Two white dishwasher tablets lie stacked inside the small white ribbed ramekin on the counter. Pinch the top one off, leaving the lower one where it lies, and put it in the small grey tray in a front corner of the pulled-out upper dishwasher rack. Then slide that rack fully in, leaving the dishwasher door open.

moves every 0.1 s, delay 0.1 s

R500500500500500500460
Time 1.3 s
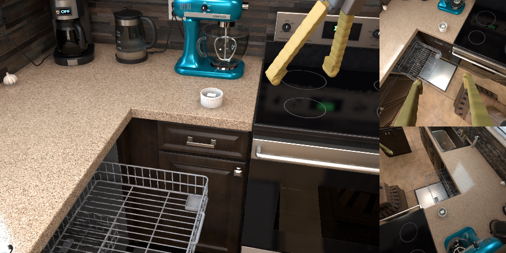C533 R570601455483595527592506539140

R500499505501500500460
R499498514502499501460
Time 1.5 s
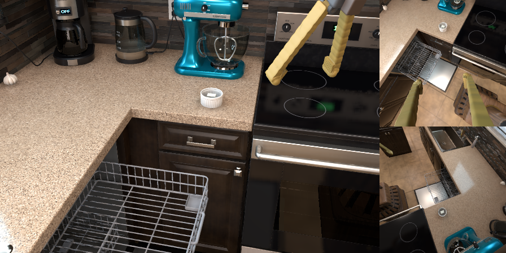C533 R570601455483595527592506539140

R498496527504498502500
R497494540507498502500
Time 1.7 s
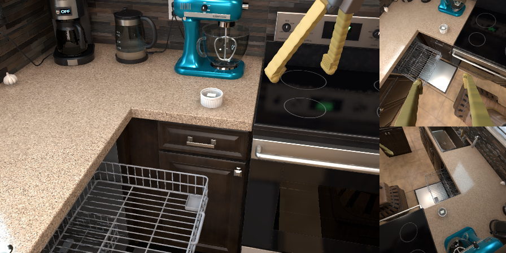C533 R569600459482594528591506540140

R496492549509498503460
R496492553510497504460
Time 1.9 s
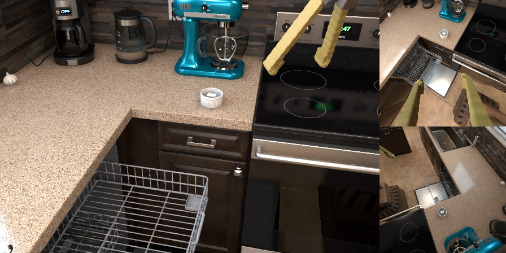C533 R568599469480592532591505542127

R496492555511497504460
R495493555511497504460
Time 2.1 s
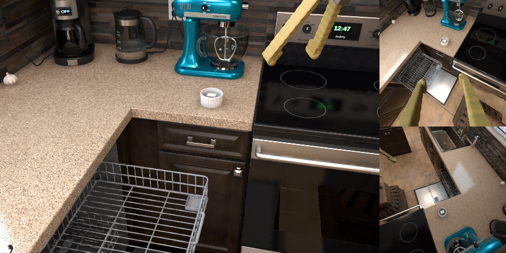C533 R568597480476590537589505545109

R495495555511497503460
R495496555512497503460
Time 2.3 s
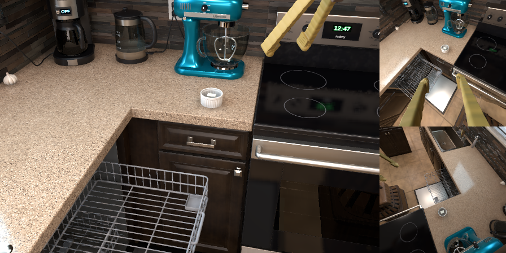C533 R566596492473586543588505547091

R494498555512497504460
R493500555512497504460
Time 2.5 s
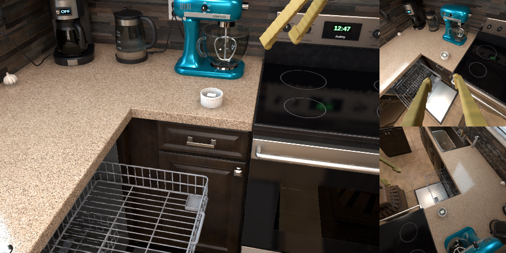C533 R565595504470582548587503550073

R492505554513497504460
R491510552513496504464
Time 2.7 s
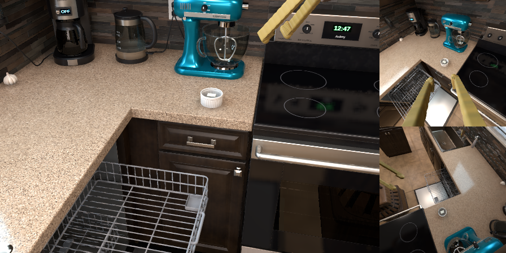C533 R564596516466577554585501552055

R489516550513496504500
R488523548512495504500
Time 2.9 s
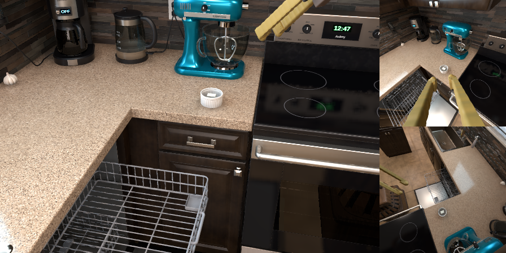C533 R562598525463573558584500554042

R488528544511494504500
R487533540510493503500
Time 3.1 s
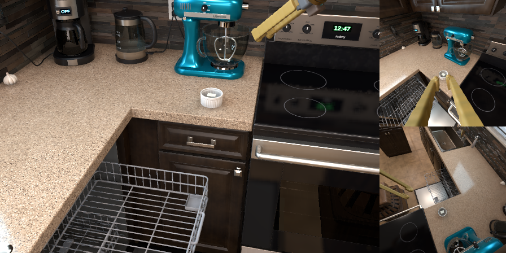C533 R559604538458566563581497558024

R488531533508493503500
R490526526506494502500
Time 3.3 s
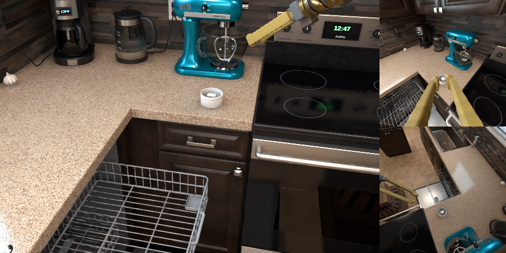C533 R556612546453561564578494562024

R491521521505495501500
R490520521504495501500
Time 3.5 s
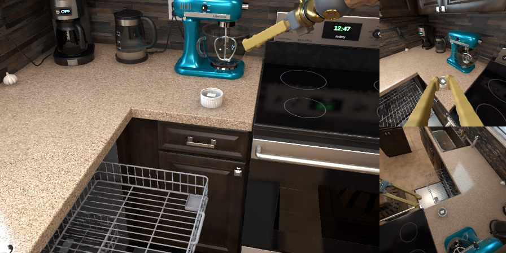C533 R555616550451558564576493565024

R487528524502492501500
R484535525501489500500
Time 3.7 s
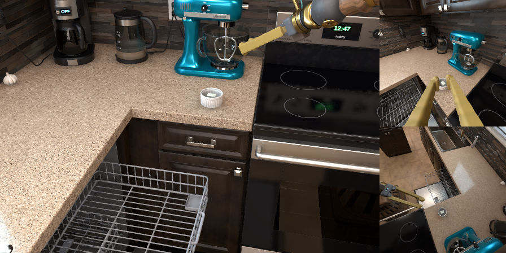C533 R551622556447556563573492568024

R485536524499489499500
R490532523498491498500
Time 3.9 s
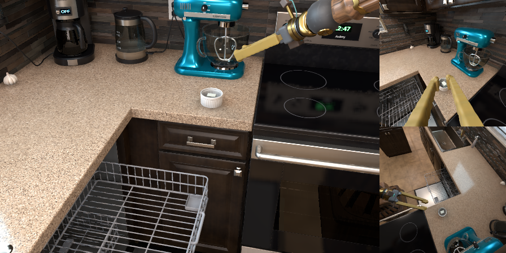C533 R548631561442556559566491574024

R491532522498491497500
R489534521497489496500
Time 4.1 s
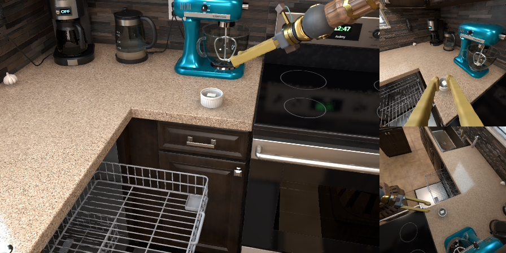C533 R546636565439557555563492578024

R489536522496488496500
R489538522495487495500
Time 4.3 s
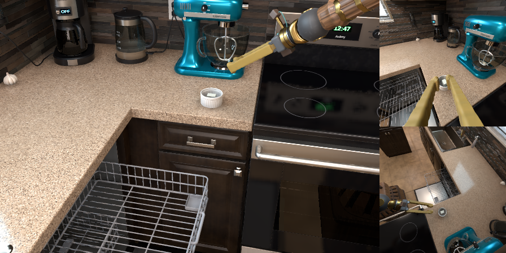C533 R543646571436561547554492584024

R488540522494486494500
R490539522493487493500
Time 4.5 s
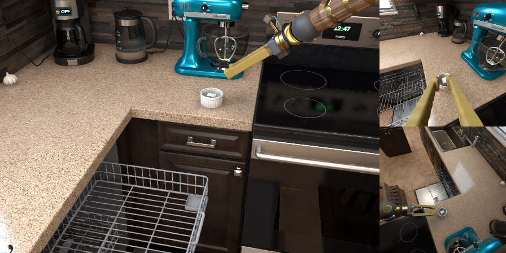C533 R541654576435566537545494589024

R491536520493488492500
R494528515494490493500
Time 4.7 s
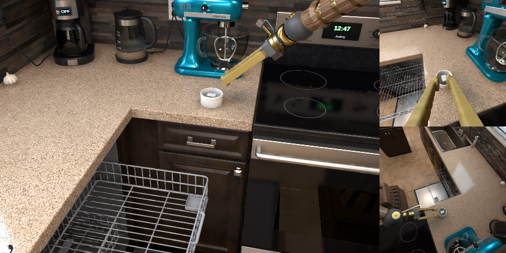C533 R538663581436572527536497593024

R496518509496493496500
R498508505498497498500
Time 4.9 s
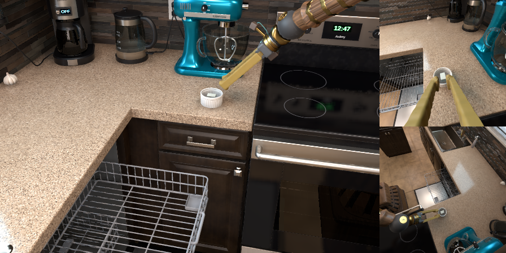C533 R537668583437575521530499595024

hold
R500500500500500500500
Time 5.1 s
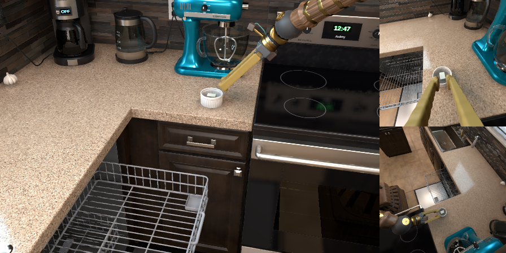C533 R537670584438577517527500596024

hold
hold
R495501501500499500500
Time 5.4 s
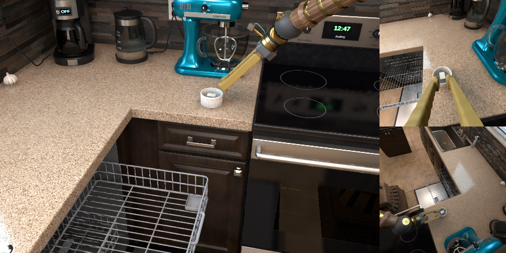C533 R537670584438577517527500596024

R487503503
R478507506500498500500
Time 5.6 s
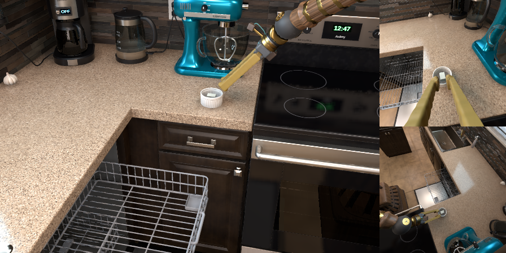C533 R536670584438577517527500596024

R471509507500497500500
R473512507500497500500
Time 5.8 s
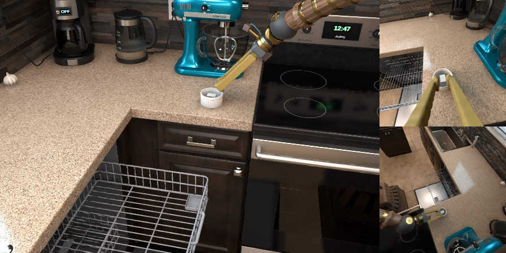C533 R532672586438577516525500597024

R480514505501497501500
R490515503
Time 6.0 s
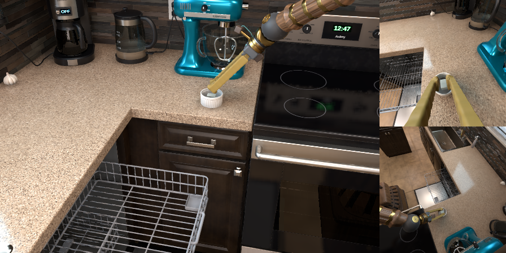C533 R525674587438577515523500597024

R496512501500500501500
R500510500
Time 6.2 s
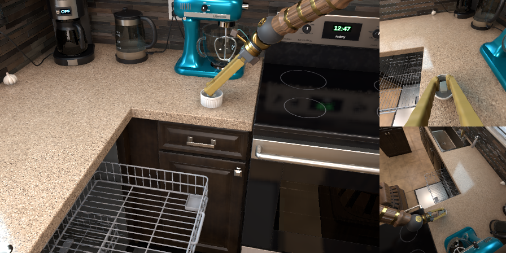C533 R523678588438577514521500598024

R500509500
R500506500
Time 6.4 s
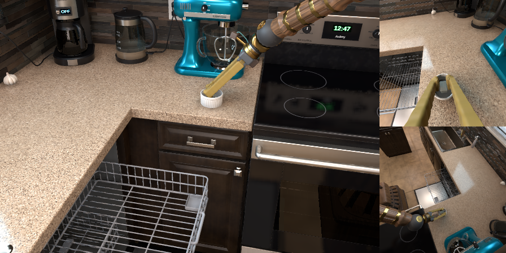C533 R523680588437577514522500598024

hold
hold
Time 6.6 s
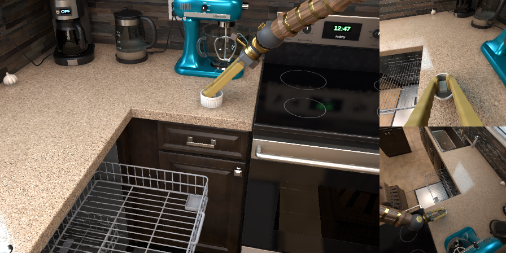C533 R523681588437576514522500598025

hold
R500503500500500500496
hold
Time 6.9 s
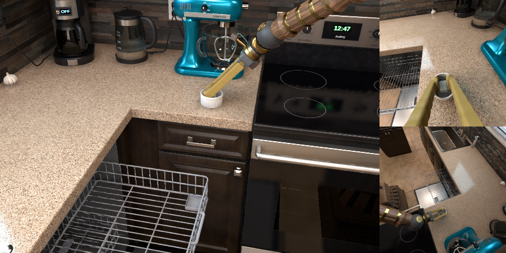C533 R523681588437576514522500598025

hold
hold
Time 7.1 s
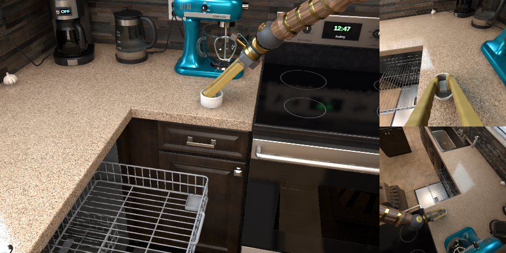C533 R523681588437576514522500598024

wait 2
R500501500
R500494499
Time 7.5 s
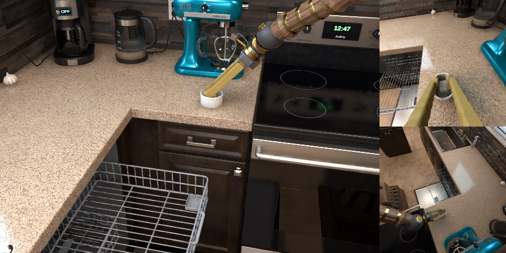C533 R523681588437576514522500598024

R500484499
R500472497500500499500
